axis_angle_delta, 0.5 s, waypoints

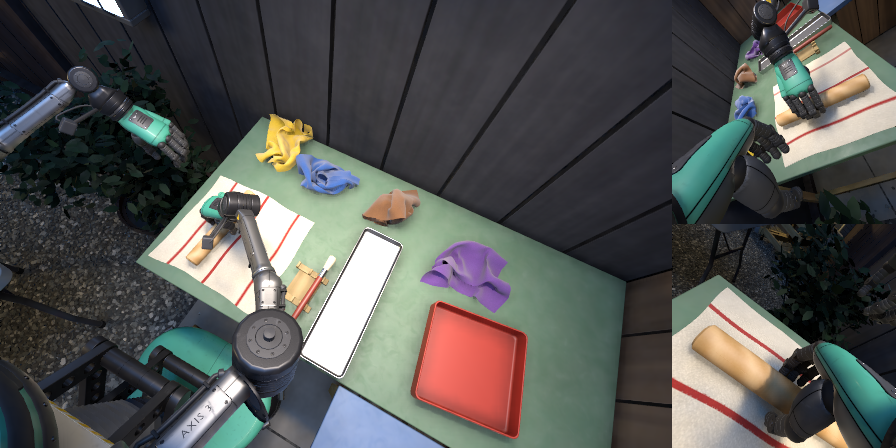R 505 36 786, 0 0 -100, 5 100 0, 49, tips 15 15 124, 21 79 126, 4 79 125, -13 80 122, -28 82 110. L 567 216 900, -1 0 -100, -16 99 0, 46, tips 15 -16 124, 21 -77 125, 4 -77 125, -12 -78 122, -27 -80 109. Base. Camera 307 -365 1560, 41 15 -90, 45 -89 5

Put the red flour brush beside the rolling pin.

right position: -0.1 0.0 2.3; gripper: 5.0; thumb: 0.0 0.0 0.0; index: 0.0 0.0 0.0; middle: 0.0 0.0 0.0; ring: 0.0 0.0 0.0; little: 0.0 0.0 0.0
left position: 0.0 0.0 0.0; gripper: 4.6; thumb: 0.0 0.0 0.0; index: 0.0 0.0 0.0; middle: 0.0 0.0 0.0; ring: 0.0 0.0 0.0; little: 0.0 0.0 0.0
